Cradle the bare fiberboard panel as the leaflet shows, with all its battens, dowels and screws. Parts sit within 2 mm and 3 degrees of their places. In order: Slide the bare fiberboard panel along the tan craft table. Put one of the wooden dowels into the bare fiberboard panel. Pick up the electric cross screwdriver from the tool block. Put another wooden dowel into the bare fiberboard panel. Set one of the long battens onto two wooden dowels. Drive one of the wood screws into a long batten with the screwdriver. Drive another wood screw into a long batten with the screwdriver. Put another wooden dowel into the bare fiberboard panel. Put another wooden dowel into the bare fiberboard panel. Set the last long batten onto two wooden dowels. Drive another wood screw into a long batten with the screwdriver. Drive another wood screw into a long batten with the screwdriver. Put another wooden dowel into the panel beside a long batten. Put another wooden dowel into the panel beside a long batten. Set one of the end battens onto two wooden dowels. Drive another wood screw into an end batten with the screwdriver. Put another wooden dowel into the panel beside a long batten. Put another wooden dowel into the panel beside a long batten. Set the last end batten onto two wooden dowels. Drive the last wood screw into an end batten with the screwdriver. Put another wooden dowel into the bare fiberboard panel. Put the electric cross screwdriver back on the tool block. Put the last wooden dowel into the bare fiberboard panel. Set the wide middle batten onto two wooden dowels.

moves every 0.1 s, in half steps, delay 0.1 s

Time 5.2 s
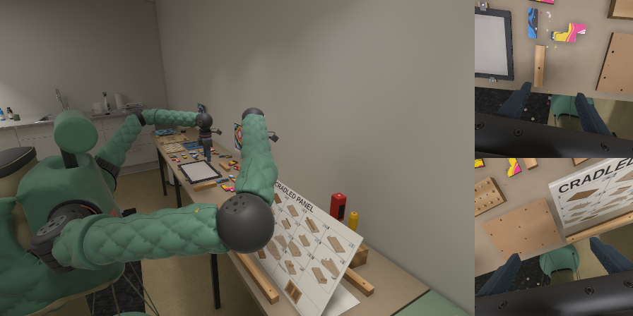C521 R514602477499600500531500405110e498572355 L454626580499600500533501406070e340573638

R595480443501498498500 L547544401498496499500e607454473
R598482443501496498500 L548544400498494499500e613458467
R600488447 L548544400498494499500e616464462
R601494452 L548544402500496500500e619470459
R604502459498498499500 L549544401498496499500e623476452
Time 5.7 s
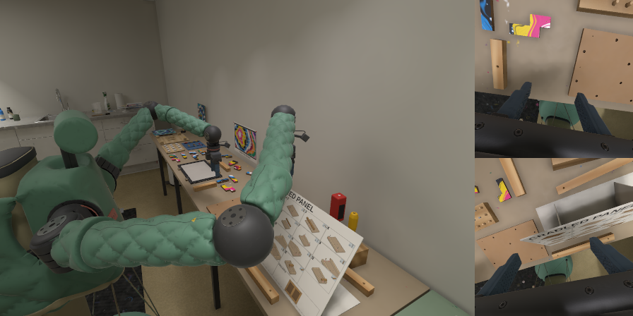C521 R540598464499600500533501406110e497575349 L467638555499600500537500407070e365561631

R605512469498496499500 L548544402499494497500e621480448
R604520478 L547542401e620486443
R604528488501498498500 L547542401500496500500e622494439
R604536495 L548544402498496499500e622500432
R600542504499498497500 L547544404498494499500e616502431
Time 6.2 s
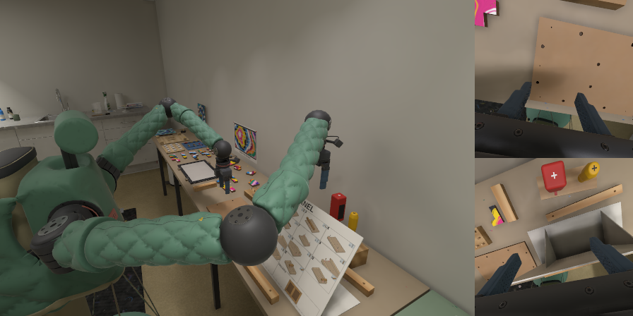C521 R567603458499600500535501406110e499578354 L480650530499600501541501409070e394555618

R593546509 L546542406499494497500e610506429
R572538512 L535532425e588512441
R548526510 L525522445498498499500
R522512507 L512508472498498499500
R506502506
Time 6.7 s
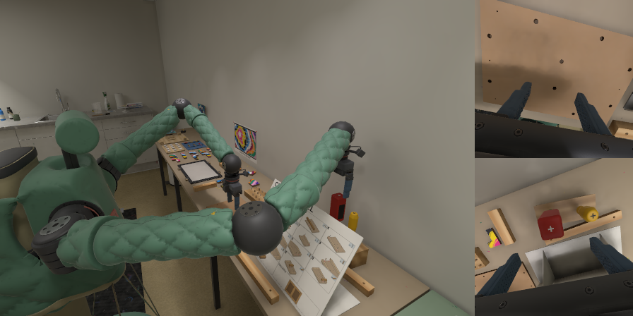C521 R587614459499600500536500407110e503582366 L490660511500600500544500410070e416555603

hold
hold
hold
hold
R497496501
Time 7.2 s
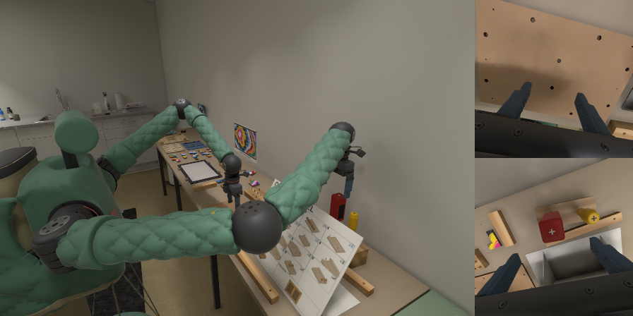C521 R587614460500600500536500407110e504582367 L490660511500600500544500410070e418555603

R494494501 L497496501
hold
hold
hold
hold
L505524503
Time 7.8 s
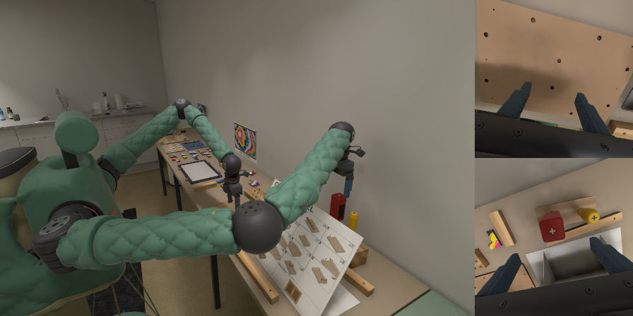C521 R587614460500600500536500407110e504582367 L490659511500600500544500410070e417555603

L513550506
L513564506e537542491
L507558504e534536489
L500544500e526526491
L496528502e518524495
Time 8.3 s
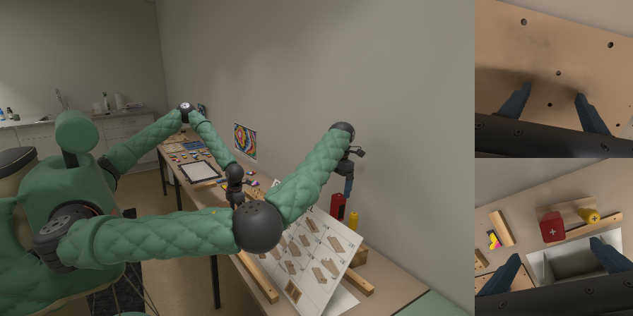C521 R587614460500600500536500407110e504582367 L492672512500600500544500410070e422560602

L494512508e508520503
L489512517
R501498503500498500500 L486512524
L485512526
L486512524
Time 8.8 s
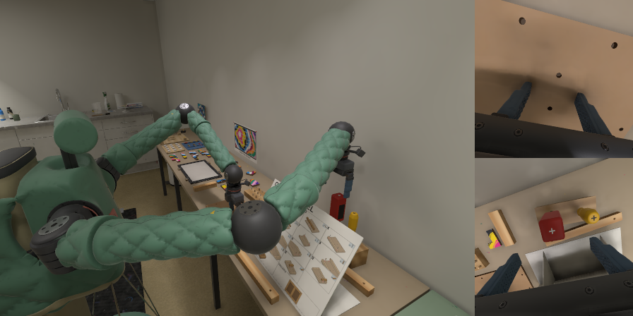C521 R587613460500600500537500407110e504582367 L491673515500600500544500410070e421562603

L487512523
L490512515
L493512510
R497496501
L495512504
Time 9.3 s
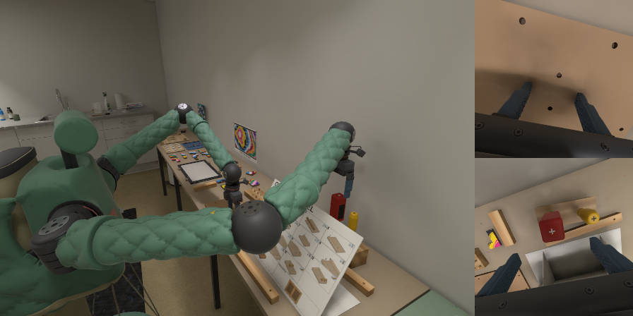C521 R587613460500600500537500407110e504582367 L489673518500600500544500410070e418562606

hold
L497504501
L497494501
L498474499
L500450500500500500540e495484497
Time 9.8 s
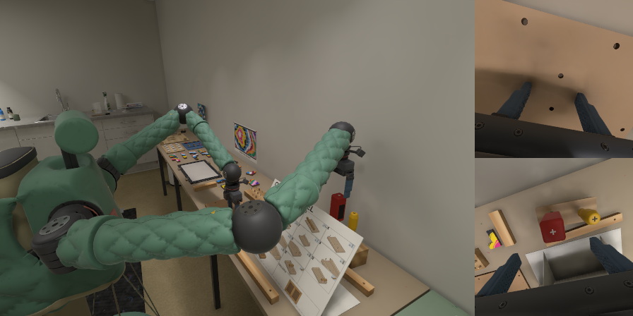C521 R587614460500600500537500407110e504583367 L489673518500600500544500410070e417563607

L511434512e488478499
L526434529
L550446555
L566460570e499516509
R499500502 L577468580e504516505
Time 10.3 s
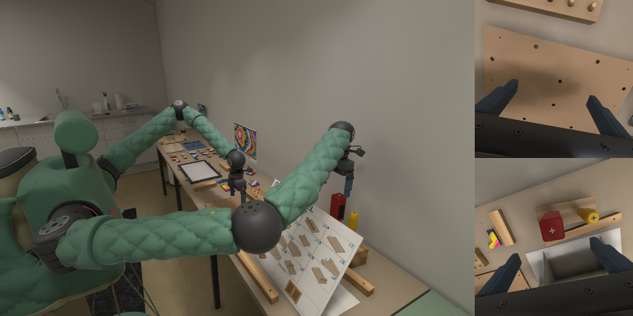C521 R587613460500600500537500407110e504582367 L497659526500600500544500410110e412558608

L575470579501500498500e509516501
L573468578e514520500
L571468574e519520496
L557474562e522518493
L541482544e523516491
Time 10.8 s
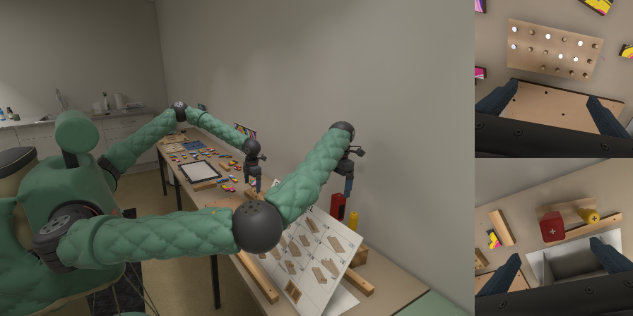C521 R587613460500600500537500407110e504582367 L516652546500600500544500410110e411560610

L521490523e520512492
hold
hold
L498496499
hold
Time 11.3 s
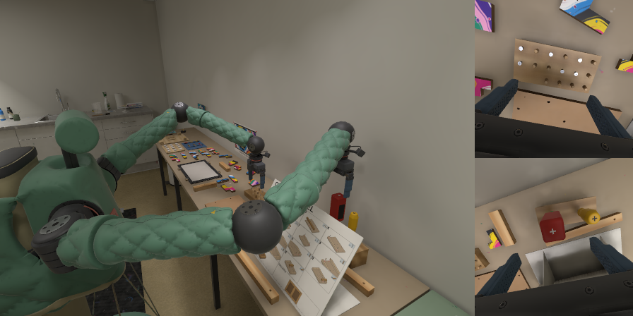C521 R587613460500600500537500407110e504582367 L520650550500600500544500410110e412561610

hold
L497498498
L498496496
hold
L498496499
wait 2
R515512503500504500460 L501512484500500500460
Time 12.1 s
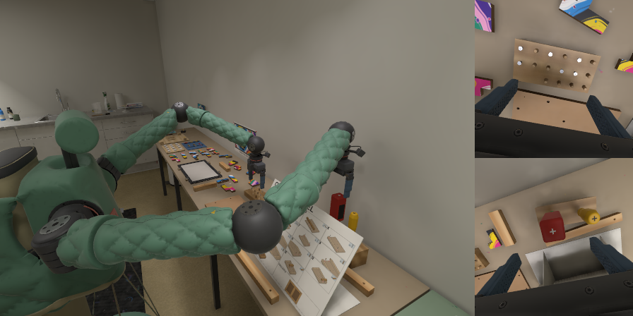C521 R587613460500600500537500407110e504582367 L520650550500600500544500410110e412561610

R532530507500506500460 L506528470500500500460
R532550507500506500460 L511546455500500500460
R518558505500504500471e512532529 L513552448500500500460e557528466
R506560499e508532517 L507552457500500500460e550528471
R499554497501500498500e507532512 L502540475500500500460e537528481
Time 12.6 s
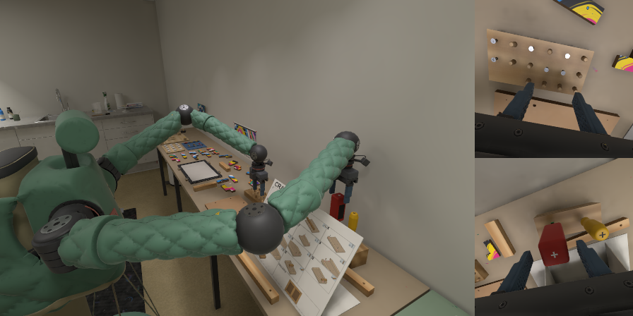C521 R593624461500600500533500406070e505586371 L523661541500600500544500410052e419564606

R496552499 L498532492498500499479e527530489
R496552502 L498530499498500499478
R497550501 L499518502
R498544499
R500528500
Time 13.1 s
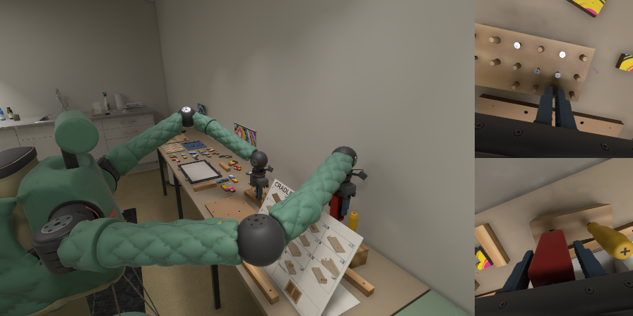C521 R593638461500600500533500406062e506593369 L523667539500600500545500410007e422567605

hold
hold
R497496501500500500460
R497496501500500500460
R497496501500500500460
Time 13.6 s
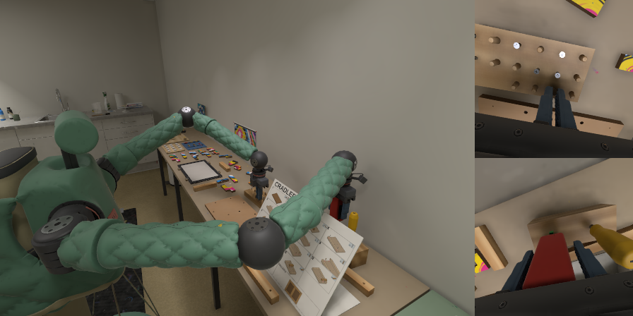C521 R593641461500600500533500406052e506595368 L523667539500600500545500410006e423567604

R497496501500500500460
R497496501500500500490
R497496501500500500490
R497496501500500500490
hold
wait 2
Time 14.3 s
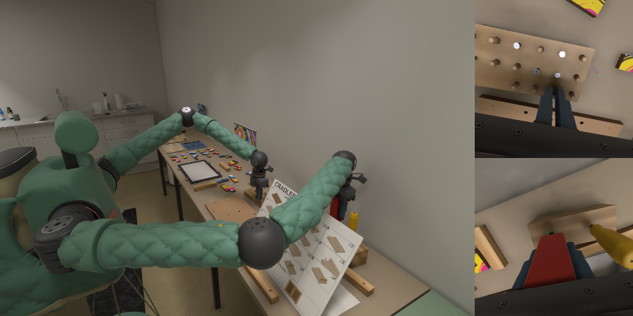C521 R593641461500600500533500406042e506595369 L523667539500600500545500410006e423567604

hold
hold
hold
R497494498
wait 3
L497486501
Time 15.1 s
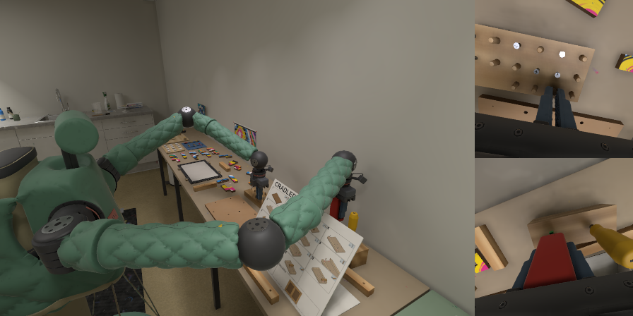C521 R593641461500600500533500406042e506595368 L523667539500600500545500410006e422567605

L494464498
L481450482
L459454463e498478492
L438474445e502480489
L426490431e505484489
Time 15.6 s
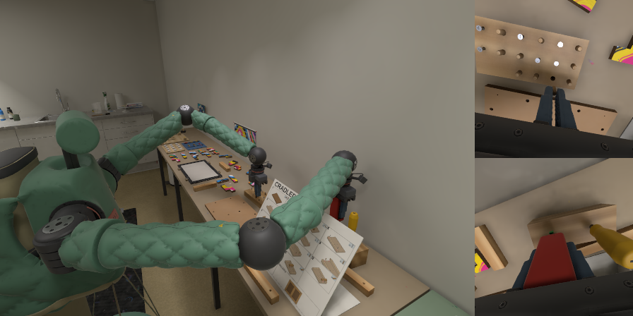C521 R593641461500600500533500406042e506595368 L520660536500600500544499410006e420563605

L421502428e509492487
L419502427e510490485
R497496501 L418502424
L418502424
L418504424e520492477
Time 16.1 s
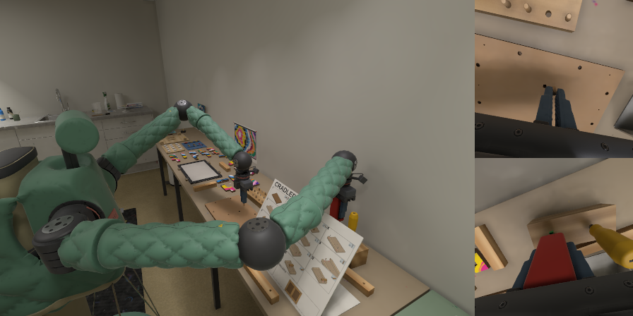C521 R593641461500600500533500406042e506595368 L500659518500600500545500410006e418556603

L420504425e523488472
L422502426e525490469
L426504431e527494470
L444514451
L466522472
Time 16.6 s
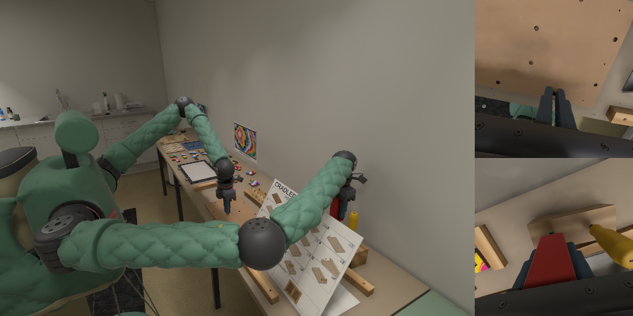C521 R593641461500600500533500406042e506595368 L481661498500600500545500410006e422551596

L485520490
hold
L499498502500500500500
hold
L497500501
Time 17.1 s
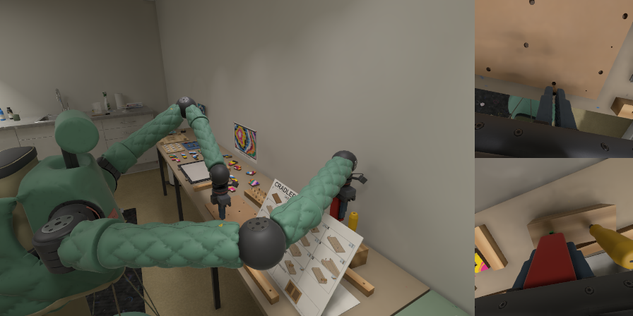C521 R593641461500600500533500406042e506595368 L477664495500600500544500410006e424552594

L497510501
L497520501
L497520501
L497512501
L497504501
